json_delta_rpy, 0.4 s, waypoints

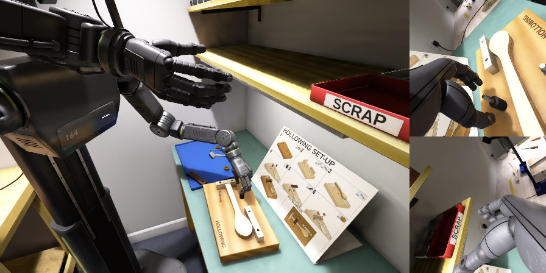R 515 -80 646, 74 65 -16, 59 -75 -30, 81, tips 13 -10 103, 18 89 104, 3 90 105, -11 90 102, -24 88 86. L 492 257 105, 12 -1 -99, -71 70 -9, 47, tips 12 -10 105, 19 -69 106, 5 -69 105, -9 -33 55, -18 -32 50. Base. Camera 619 -371 703, -34 80 -49, 93 35 -8

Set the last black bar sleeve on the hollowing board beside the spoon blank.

{"right": {"position": {"x": -0.5, "y": 0.7, "z": 0.2}}, "left": {"position": {"x": -63.9, "y": 147.8, "z": 16.3}, "rotation": {"roll": 8.1, "pitch": -8.0, "yaw": 2.1}, "thumb": {"thumb_x": 0.1, "thumb_y": -0.1, "thumb_z": 0.0}, "index": {"index_x": 0.0, "index_y": -0.2, "index_z": 0.0}, "middle": {"middle_x": -0.1, "middle_y": 0.2, "middle_z": 0.0}, "ring": {"ring_x": 0.0, "ring_y": 0.0, "ring_z": -0.1}, "little": {"little_x": 0.2, "little_y": 0.1, "little_z": 0.1}}, "base": {"forward": -0.1, "left": 0.1, "turn_left": 0.0}}
